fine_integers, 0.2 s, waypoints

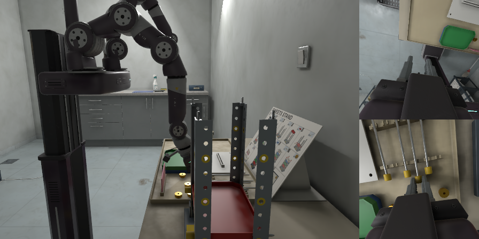R 459 -204 32, 37 0 -93, 0 -100 0, 16. L 331 331 387, -1 0 -100, 1 -100 0, 34. Base. Camera 386 -1042 444, -1 98 -20, 100 0 -1
45872,-20380,3228,-30799,-4,-5988,1641,33060,33094,38669,31412,112,-80,3425,0,0,0

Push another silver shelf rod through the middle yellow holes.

42020,-21606,10838,-30820,-31,-5970,21,32997,33086,38698,31413,112,-77,3425,-10,94,1
